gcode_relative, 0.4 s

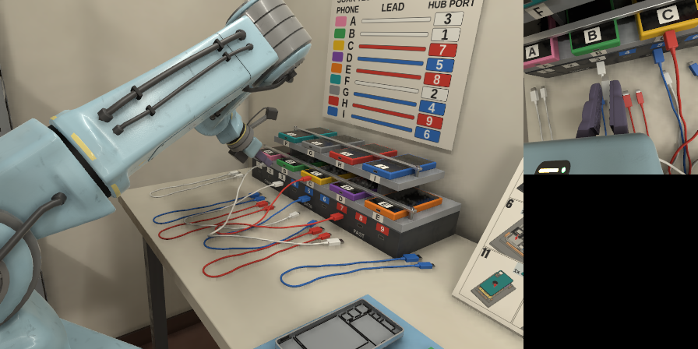R 732 -26 929, 60 -44 -67, -59 -80 0, 11. Base. Camera -95 -330 1213, 88 33 -34, 37 -93 3

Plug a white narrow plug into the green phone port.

G91 G1 X34.6 Y-13.0 Z-16.1 A-0.1 B0.3 C0.3 S7.0
